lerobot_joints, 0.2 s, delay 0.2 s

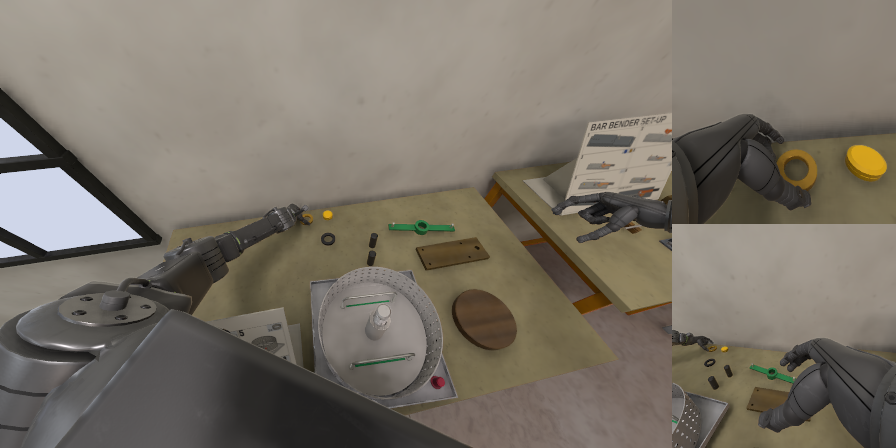R joints 72 61 -68 66 127 -68 -14, 575 -328 356, -25 59 -77, 92 38 0, 63, tips 13 2 104, 20 77 106, 5 77 105, -8 34 56, -18 33 50. L joints 33 36 -51 53 11 -26 106, 629 363 27, 42 -34 -84, -63 -78 1, 47, tips 13 1 105, 13 -79 105, 5 -37 62, -9 -34 56, -18 -33 50. Torso joints 861. Base. Head 21 52. Camera 125 27 725, 58 22 -78, 36 -93 0
{"right_j1.pos": 72.2, "right_j2.pos": 61.2, "right_j3.pos": -67.9, "right_j4.pos": 66.4, "right_j5.pos": 126.8, "right_j6.pos": -68.0, "right_j7.pos": -14.0, "right_grip.pos": 78, "right_thumb_x.pos": 12.5, "right_thumb_y.pos": 1.5, "right_thumb_z.pos": 104.4, "right_index_x.pos": 19.9, "right_index_y.pos": 76.6, "right_index_z.pos": 105.7, "right_middle_x.pos": 5.1, "right_middle_y.pos": 77.4, "right_middle_z.pos": 105.2, "right_ring_x.pos": -8.1, "right_ring_y.pos": 33.7, "right_ring_z.pos": 55.7, "right_little_x.pos": -18.3, "right_little_y.pos": 32.6, "right_little_z.pos": 49.6, "left_j1.pos": 33.3, "left_j2.pos": 36.2, "left_j3.pos": -51.0, "left_j4.pos": 53.1, "left_j5.pos": 10.7, "left_j6.pos": -26.0, "left_j7.pos": 105.5, "left_grip.pos": 58, "left_thumb_x.pos": 12.6, "left_thumb_y.pos": 1.1, "left_thumb_z.pos": 104.6, "left_index_x.pos": 12.9, "left_index_y.pos": -79.2, "left_index_z.pos": 105.2, "left_middle_x.pos": 5.0, "left_middle_y.pos": -36.8, "left_middle_z.pos": 62.3, "left_ring_x.pos": -8.6, "left_ring_y.pos": -34.2, "left_ring_z.pos": 55.7, "left_little_x.pos": -17.8, "left_little_y.pos": -32.9, "left_little_z.pos": 50.0, "t1.pos": 861.0, "forward.pos": 0.0, "left.pos": 0.0, "turn_left.pos": 0.0, "pan.pos": 21.0, "tilt.pos": 51.5}

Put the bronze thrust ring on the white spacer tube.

{"right_j1.pos": 72.2, "right_j2.pos": 61.3, "right_j3.pos": -67.9, "right_j4.pos": 66.5, "right_j5.pos": 126.8, "right_j6.pos": -68.0, "right_j7.pos": -13.9, "right_grip.pos": 78, "right_thumb_x.pos": 12.6, "right_thumb_y.pos": 1.6, "right_thumb_z.pos": 104.4, "right_index_x.pos": 19.9, "right_index_y.pos": 76.8, "right_index_z.pos": 105.7, "right_middle_x.pos": 5.1, "right_middle_y.pos": 77.6, "right_middle_z.pos": 105.2, "right_ring_x.pos": -8.2, "right_ring_y.pos": 33.5, "right_ring_z.pos": 55.6, "right_little_x.pos": -18.1, "right_little_y.pos": 32.8, "right_little_z.pos": 49.4, "left_j1.pos": 34.4, "left_j2.pos": 32.3, "left_j3.pos": -50.8, "left_j4.pos": 46.2, "left_j5.pos": 9.0, "left_j6.pos": -22.7, "left_j7.pos": 105.3, "left_grip.pos": 43, "left_thumb_x.pos": 12.6, "left_thumb_y.pos": -6.5, "left_thumb_z.pos": 104.6, "left_index_x.pos": 12.9, "left_index_y.pos": -68.7, "left_index_z.pos": 105.2, "left_middle_x.pos": 5.0, "left_middle_y.pos": -36.9, "left_middle_z.pos": 62.1, "left_ring_x.pos": -8.6, "left_ring_y.pos": -34.3, "left_ring_z.pos": 55.3, "left_little_x.pos": -17.6, "left_little_y.pos": -32.9, "left_little_z.pos": 50.1, "t1.pos": 861.0, "forward.pos": 0.2, "left.pos": -0.1, "turn_left.pos": 0.0, "pan.pos": 20.9, "tilt.pos": 51.5}
